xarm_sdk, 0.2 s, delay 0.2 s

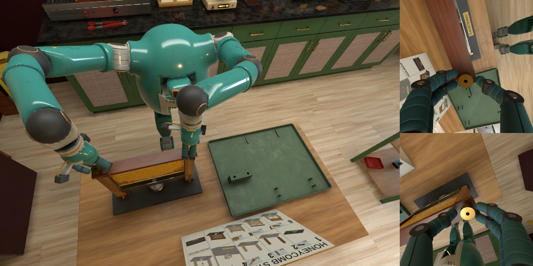R 507 -325 1169, 0 0 -100, -39 -92 0, 33, tips 0 -26 145, 12 25 147, -12 24 146. L 503 -31 1167, 0 0 -100, -94 34 0, 32, tips 0 26 145, 12 -23 146, -12 -24 146. Base. Camera 789 -107 1742, -50 18 -85, 25 97 6
right.set_servo_cartesian([507.3, -325.2, 1168.8, -180.0, 0.3, -23.1])
right.set_gripper_position(223)
right.move_thumb(0.0, -25.5, 145.4)
right.move_index(11.5, 25.1, 146.7)
right.move_middle(-11.5, 24.1, 146.2)
left.set_servo_cartesian([502.5, -31.1, 1167.2, -179.7, 0.0, -109.9])
left.set_gripper_position(216)
left.move_thumb(0.0, 25.6, 145.0)
left.move_index(11.5, -23.5, 146.0)
left.move_middle(-11.5, -23.7, 146.1)
base.move(0.0, 0.0, 0.0)

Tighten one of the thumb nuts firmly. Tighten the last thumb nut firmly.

right.set_servo_cartesian([505.0, -325.3, 1171.3, -179.6, 0.2, 28.7])
right.set_gripper_position(228)
right.move_thumb(0.0, -26.2, 145.4)
right.move_index(11.5, 25.2, 146.7)
right.move_middle(-11.5, 25.2, 146.2)
left.set_servo_cartesian([503.0, -32.3, 1169.9, -179.8, -0.2, -57.8])
left.set_gripper_position(227)
left.move_thumb(0.0, 25.7, 144.9)
left.move_index(11.5, -24.5, 146.0)
left.move_middle(-11.5, -25.1, 146.1)
base.move(0.1, -0.3, 0.0)
